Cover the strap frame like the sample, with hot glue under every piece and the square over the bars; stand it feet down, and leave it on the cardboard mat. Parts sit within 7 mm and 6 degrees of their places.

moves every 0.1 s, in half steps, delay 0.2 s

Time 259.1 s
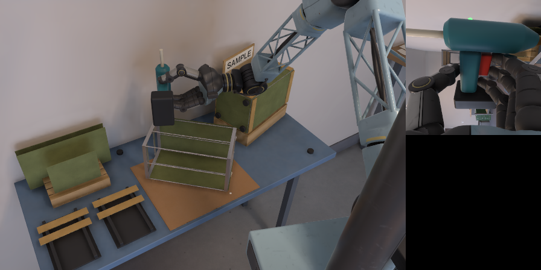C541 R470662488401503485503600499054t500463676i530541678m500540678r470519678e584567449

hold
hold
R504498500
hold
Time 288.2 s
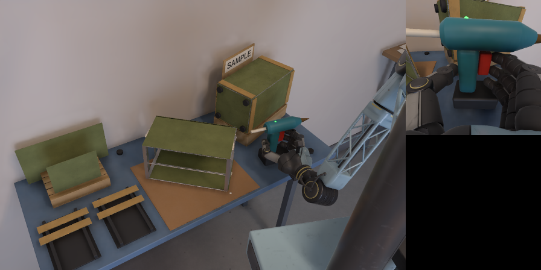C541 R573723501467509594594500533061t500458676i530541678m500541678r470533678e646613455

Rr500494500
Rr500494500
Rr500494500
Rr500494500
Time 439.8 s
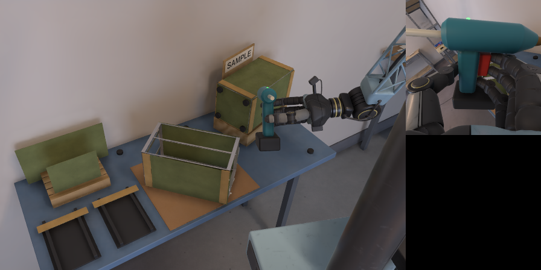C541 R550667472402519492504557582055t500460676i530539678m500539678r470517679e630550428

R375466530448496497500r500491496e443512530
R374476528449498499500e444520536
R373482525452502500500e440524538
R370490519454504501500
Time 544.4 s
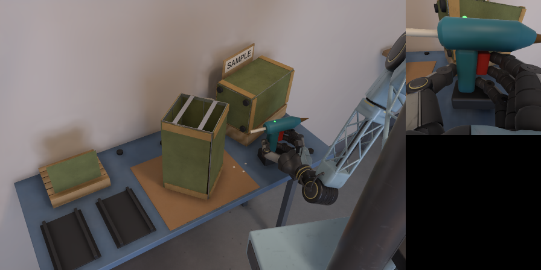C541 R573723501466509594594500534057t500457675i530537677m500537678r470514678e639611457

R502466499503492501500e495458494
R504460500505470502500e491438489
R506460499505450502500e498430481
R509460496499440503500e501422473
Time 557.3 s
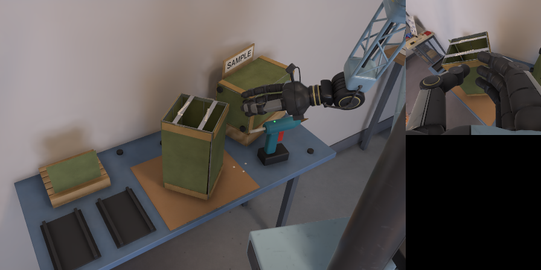C541 R532657473408537509522532592011t500482675i530515678m500516678r470515678e604530412

R361444488491458475500
R367460488495464474500t500499500
R376476488498468472500
R382488486502472471500e420510508
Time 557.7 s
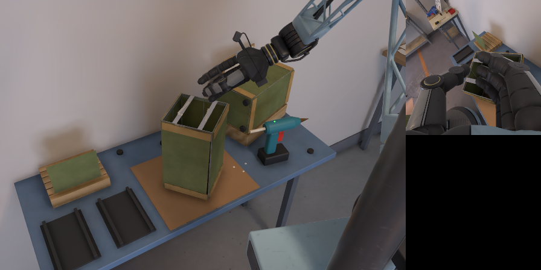C541 R505645470417552479500537593012t500481676i530516678m500517679r470517678e591527408

R382498486506474469500e422514511
R375510482511474466500e434524523
R370522480516476467500e442536537
R370532480517478466500e438544541
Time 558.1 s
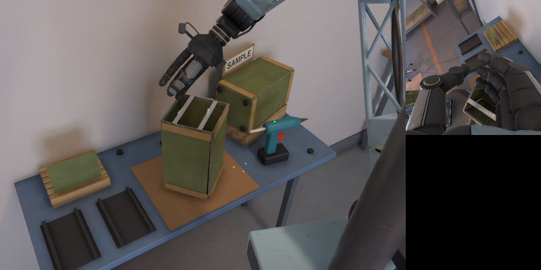C541 R476645466441572464487536592012t500481676i530517678m500517679r470517678e571531411

R374542478520480467500e426552540
R377550476523482468500e416558538
R383556474526484471500e413564535
R387562474527484472500e408570530
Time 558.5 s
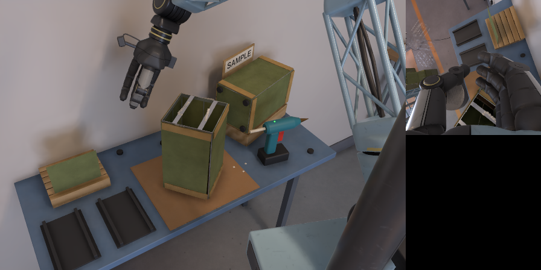C541 R449654461467589467480527594012t500481676i530517678m500516679r470517678e555542421

R392568474528484474500e402578527
R394576473531484477500e399586519
R395582471533482481500e397592509
R401584470533480485500e393586491
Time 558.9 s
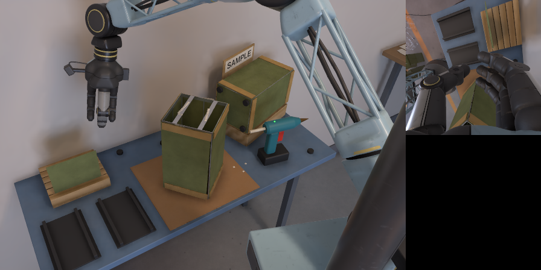C541 R428666457486597481474515595012t500481676i530517678m500516679r470517678e540555426

R409584473530476489500
R429576479524472496500e415546457
R448564486519468503500
R473540494511476506500
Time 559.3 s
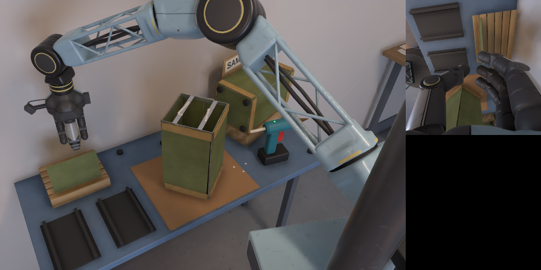C541 R405686451498600503457496590012t500481676i530517678m500516679r470517678e512576422

hold
hold
R504500500500498500500
hold
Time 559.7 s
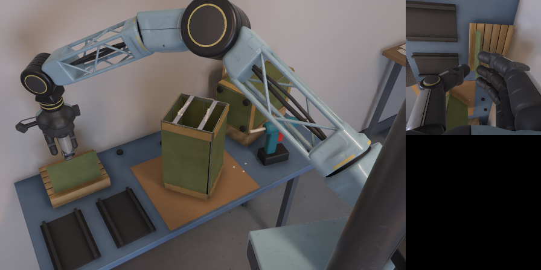C541 R402691450495600508448491585012t500481676i530517678m500516679r470517678e510578421

R503500501
hold
hold
hold
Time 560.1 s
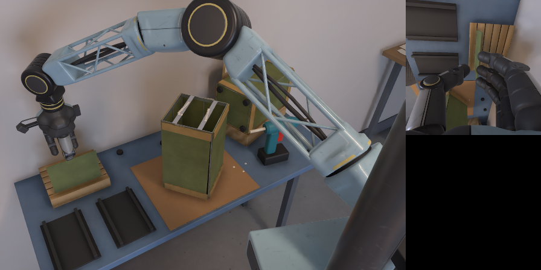C541 R402691450495600508447491584012t500481676i530517678m500516679r470517678e510578421

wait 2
R501528522
R498556540500502500500
R494564536
R494548516t500501500i500498500m500497499r500499500
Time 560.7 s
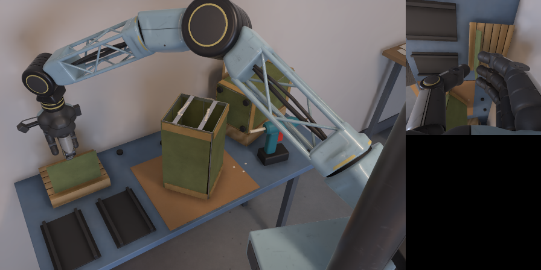C541 R402694453495600508447491585012t500481676i530517678m500516679r470517678e508583422

R497528503t500504500i500495500m500494499r500496500
R501514502m500494500
R501506502t500504500i500495500m500495500r500496500
Rt500504500i500495500m500495500r500495500
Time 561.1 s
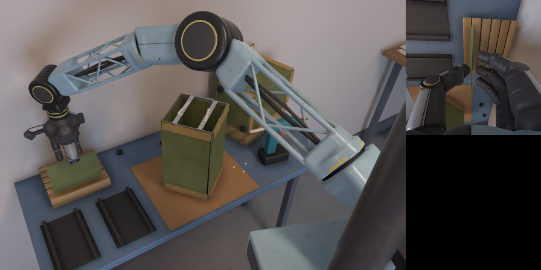C541 R401704457495600507448491585007t500483676i530514678m500513678r470515678e506588423

Rt500504500i500495500m500496500
R502500499t500504500i500496500r500495500
Rt500503499i500499499m500498499r500499500
Rt500509495i500496497m500494497r500496498
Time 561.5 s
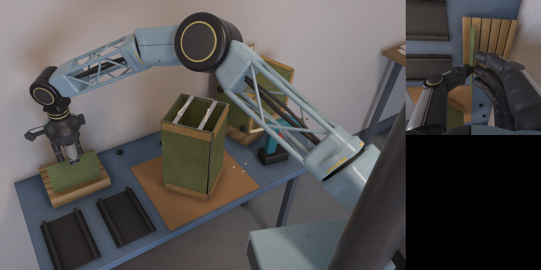C541 R401704457495600508448491585000t500486676i530509678m500509679r470510678e506588423

Rt500516492i500492496m500491496r500493497
Rt500517491i500491496m500490495r500492496
Rt500517492m500490496
R497500499
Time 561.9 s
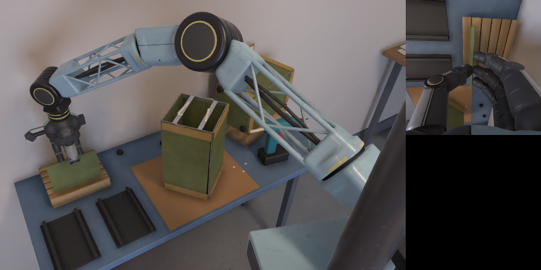C541 R401704457495600508448491585000t500488675i530508677m500508678r470508677e506588423

Ri500491497m500490496
R500500500
hold
hold
R502466499
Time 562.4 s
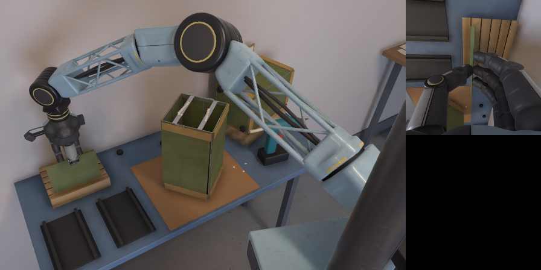C541 R401704457495600508448491585000t500488675i530508678m500508678r470508677e506588423

R502426499e517462494
R506384493506500504500e531430486
R511364486511500506500e542408477
R513360475515500509500e550398469
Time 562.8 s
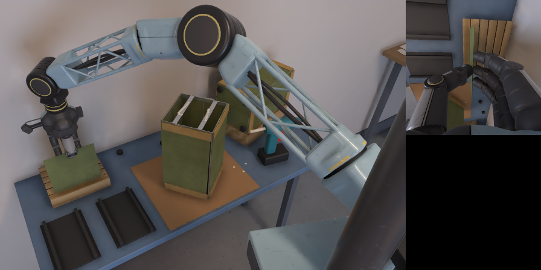C541 R401694457495600508448490585000t500488675i530508678m500508678r470508677e508584423

R517372470516500510500e552396459
R516404473525488497500e522422446
R508448479539470474500
R496488482547458453500
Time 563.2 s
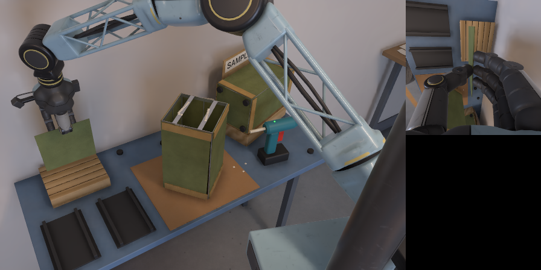C541 R405664451489597523446475580000t500488675i530507678m500508678r470509677e519559413

R494506487548454445500
R500506491546454442500
R507502497542456437500
R515500500538456433500
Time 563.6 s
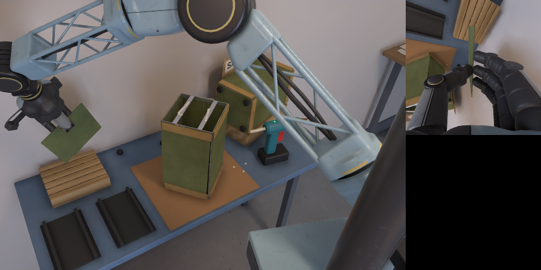C541 R405662449509584554415478549000t500488675i530507678m500508678r470509677e505561398

R527494506534458430500e458526460
R546480510529460428500
R562470516524460426500
R580458521516460425500
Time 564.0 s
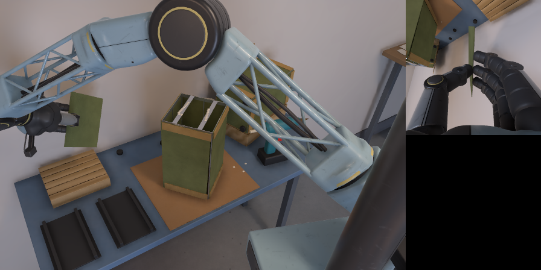C541 R411659451524559577403517518000t500488675i530507678m500508678r470509677e497565389

R601450525509462423500
R619452530502464422500e558434498
R630464529498466422500e570432504
R630484529490470425500
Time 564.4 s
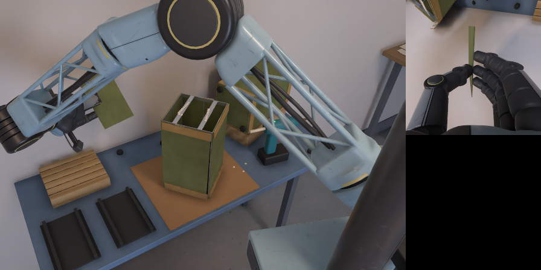C541 R431649456526538589425566494000t500488675i530507678m500508678r470509677e506553386

R618506523484476430500
R597526515478482437500
R570540510474488444500
R544534504479494459500
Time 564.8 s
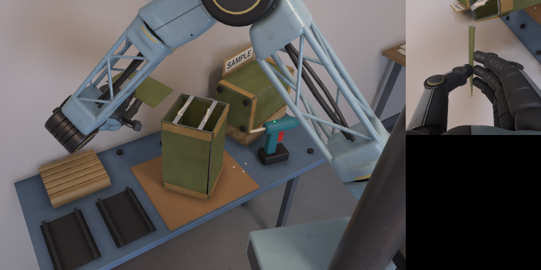C541 R454648461525533591465591476000t500488675i530507678m500508678r470509677e516543387

hold
hold
R500500500500502500500
hold
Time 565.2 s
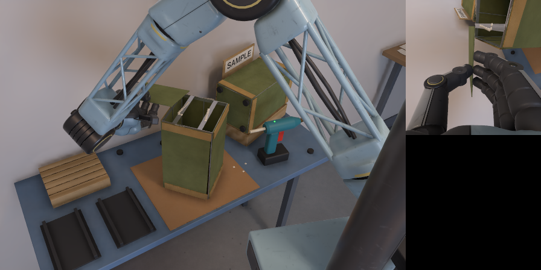C541 R462654462529537588488593465000t500488675i530507678m500508678r470509677e519542389

R522502495
R561502484499504498500
R594504480
R609508479e545464493
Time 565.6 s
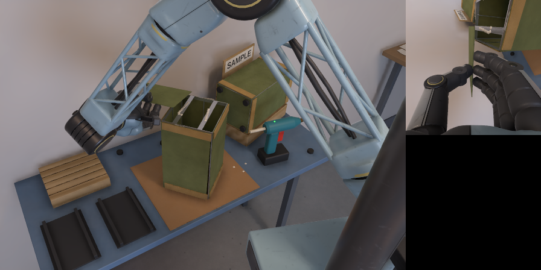C541 R465654461530537588488593465000t500488675i530507678m500508678r470509677e520542389

R597514482500502500500e539472498
R571520492
R544524500
R527522506
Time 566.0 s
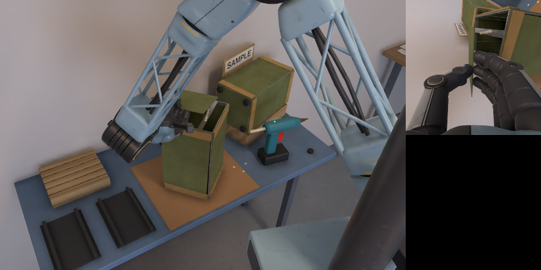C541 R486656457531537588488593465000t500488675i530507678m500508678r470509677e528535387

R518518505
R508514503
R503510501t500508497i500496498m500494498r500496499
Rt500499500i500499500m500499500r500499500
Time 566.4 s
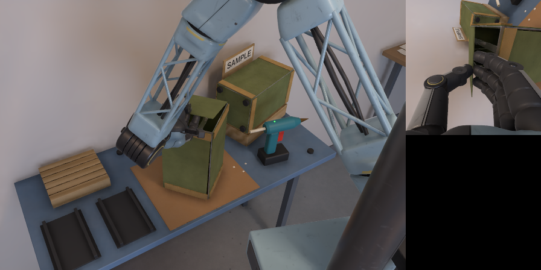C541 R492661458532537587488593465000t500488675i530507678m500508678r470509677e528536389

Ri500501500m500501500r500501500
hold
Rt500500499i500501500m500501500r500501500
Rt500499500i500501500m500501500r500502500
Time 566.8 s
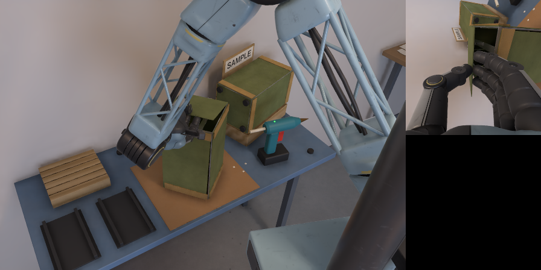C541 R492662458532537587488593465000t500486675i530509678m500509678r470509678e528536389

Rt500495500i500505500m500505500r500505500
Rt500494500i500507500m500507500r500505500
Rt500495500r500505500
Rt500498500
R496500486
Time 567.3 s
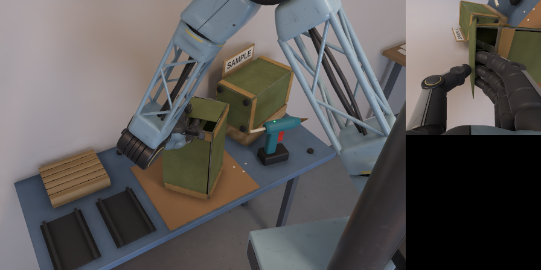C541 R492662458532537587488593465007t500483675i530513678m500513678r470514678e528536389

R488500464
R488508464502500499500
R500524489508498499500
R507530510508498499500
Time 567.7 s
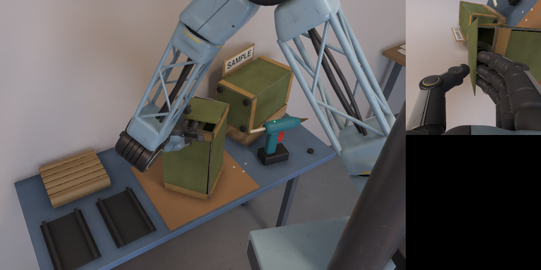C541 R490662453532537587488593465013t500481675i530516678m500517678r470516678e526537387

hold
hold
Rr500500501
R501500502
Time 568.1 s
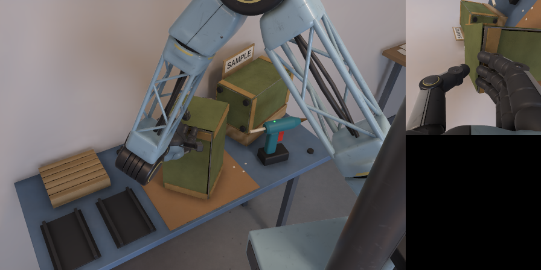C541 R490666454531533589489594469012t500481675i530516678m500516678r470516678e522540389

hold
hold
R496496486
R490488469
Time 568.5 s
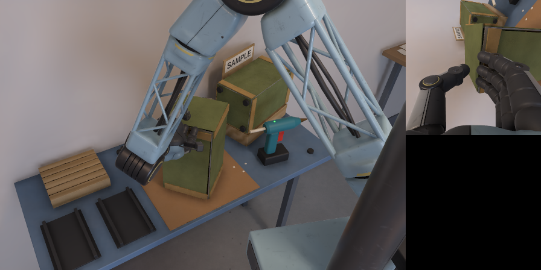C541 R491666454531533589489594469013t500480675i530516678m500517678r470517678e522540389

R483464453
R482444446502504504500t500498501i500503500m500502500r500502500
R492450462508522518500t500495501i500506500m500506500r500506500
R502470484516540535500t500492501i500509500m500509500r500509500
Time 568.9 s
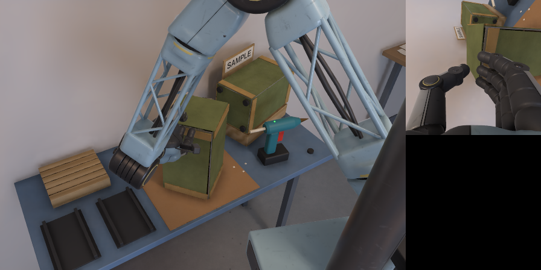C541 R488661446531533589489594469013t500480675i530516678m500517678r470517679e523538385

R509480496515550544500t500489500i500511500m500511500r500511500
R519476494512554547500t500488500i500512500m500512500r500512500
R530466489507554550500t500488500i500512500m500512500r500512500
R538462487499550551500t500488500i500512500m500512500r500512500
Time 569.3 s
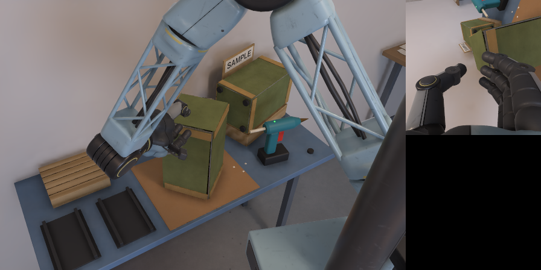C541 R489654442547536581457589485031t500472676i530526678m500526678r470526679e524535382

R546460486492544550500t500487500i500512500m500512500r500512500
R554456484487540550500t500489500i500510500m500510500r500510500
R557456485481534546500
R558458487479526540500
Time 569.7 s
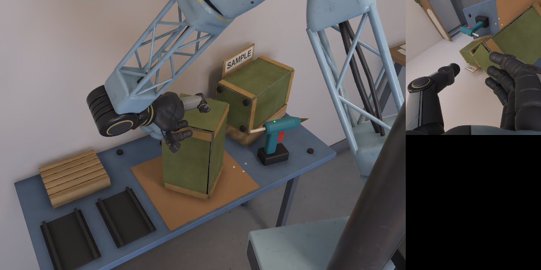C541 R498646439555556561426567505059t500458676i530540678m500541678r470540679e537527379

R559458491478522539500
R563458494474518540500
R565460497472516539500
R567460498471514537500
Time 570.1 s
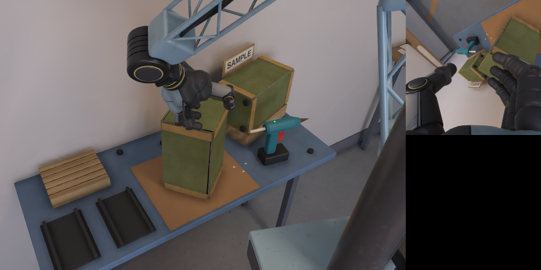C541 R512637435541583538409540512069t500453676i530545678m500545678r470545679e567513365

R571462505467514539500
R577464511463512541500
R582470520461512544500
R582478531460514549500
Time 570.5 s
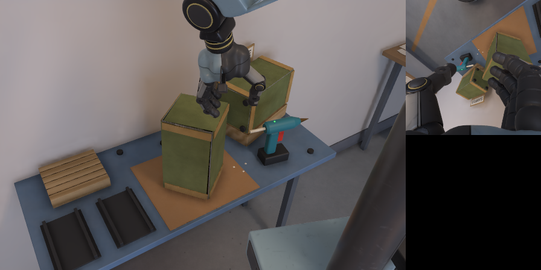C541 R526629435517598513402515515069t500453676i530545678m500545678r470545679e584509350

R580490541459516551500
R582506551460518553500
R577524559464522556500
R570544563473526556500
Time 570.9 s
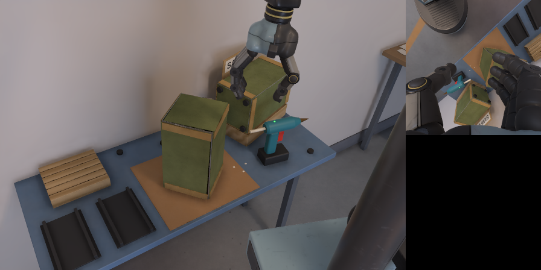C541 R542626443480597485405484526069t500453676i530545678m500545678r470545679e588510354

R563558562481530555500
R556568556488532551500
R547576551493532547500
R543580546497532543500
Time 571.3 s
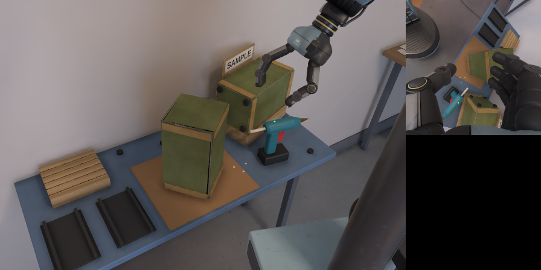C541 R555637456440577480426455549069t500453676i530545678m500545678r470545679e589514378

R538582540500530539500
R533584534503530536500
R528584529504530533500
R524580524505528531500
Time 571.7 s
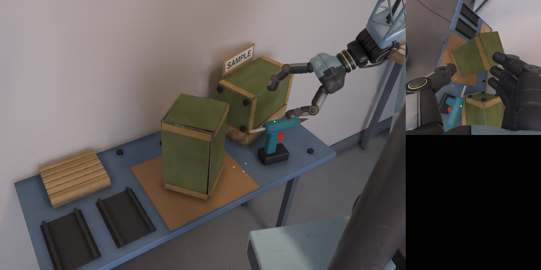C541 R563653466416555496455436563069t500453676i530545678m500545678r470545679e598524402

R522578521506526528500
R521578517505526526500
R519576513503526525500
R518572511503526525500
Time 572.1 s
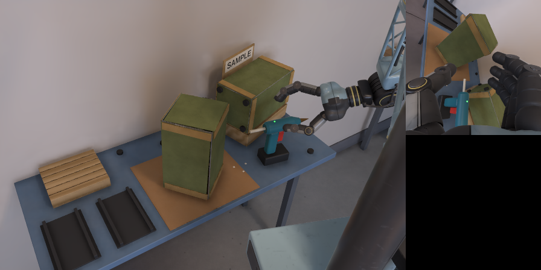C541 R568670472408535515483427566069t500453676i530545678m500545678r470545679e610539422

R517570512503526525500
R516570510503526525500e561600567
R517570508500528524500e560606561
R516568506498528525500e563610553
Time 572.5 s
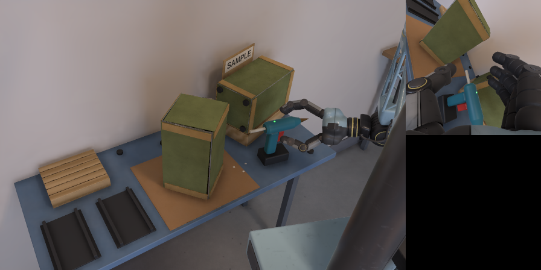C541 R572683475407519531507425566069t500453676i530545678m500545678r470545679e621553434

R517568508498530525500
R517568508494532527500
R515568504490534531500
R512566503486536533500
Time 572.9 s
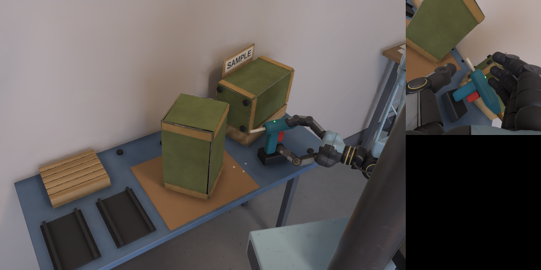C541 R576698477414503551535430562069t500453676i530545678m500545678r470545679e635577446

R511566504481542535500
R511564504472546539500
R508554503463546541500
R504542505458542539500
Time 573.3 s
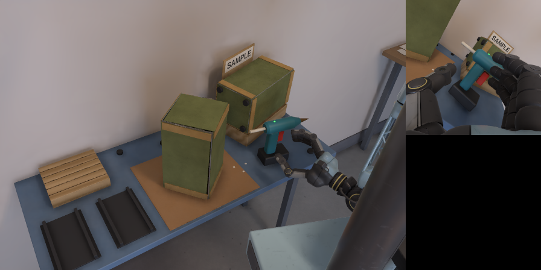C541 R579712479433491574567451555069t500453676i530545678m500545678r470545679e649604451

R501526506453538537500
R497514508452532535500
R497506503467520524500
hold
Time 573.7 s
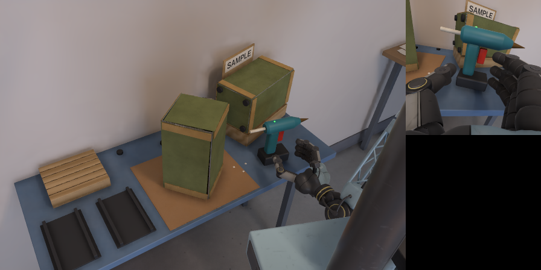C541 R581720481460502592591489540069t500453676i530545678m500545678r470545679e659620448

hold
hold
hold
hold
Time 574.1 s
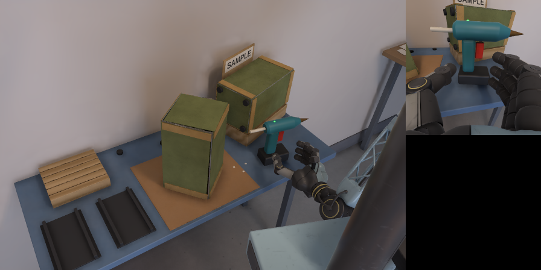C541 R581721481465509593594500535069t500453676i530545678m500545678r470545679e661618446

hold
R499500503
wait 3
R486502528500502500500
R475504555500504500500
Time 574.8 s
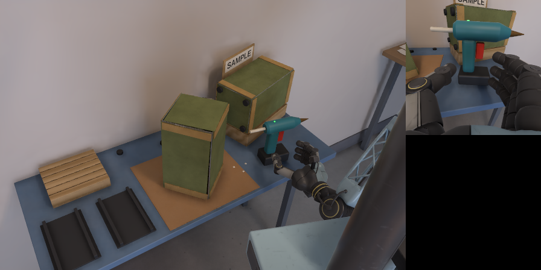C541 R580721481465509593594500535069t500453676i530545678m500545678r470545679e661618446

R470506569500504500500
R474506564
R481504555
R486504542
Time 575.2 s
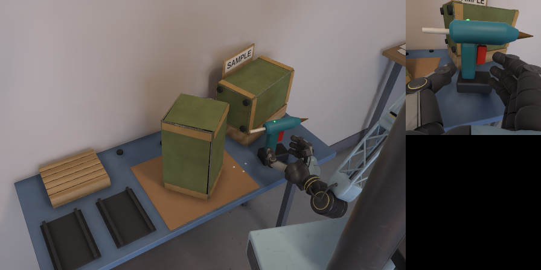C541 R575722493467508594594500533069t500453676i530545678m500545678r470545679e655618450

R492502526
R495500513
hold
R501500502
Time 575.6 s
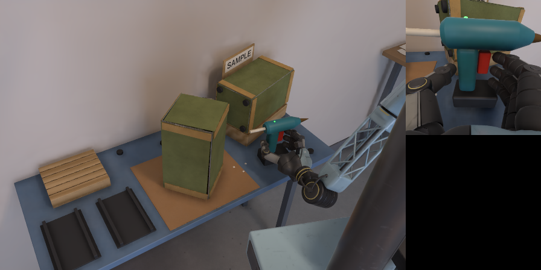C541 R573723500467508594594500533069t500453676i530545678m500545678r470545679e653618451

Rt500502500i500498500m500498500r500498500
R500500500t500505500i500495500m500495500r500495500
Rr500494500
Rt500505500i500495500m500495500r500494500
Rt500506500i500495500m500495500r500494500
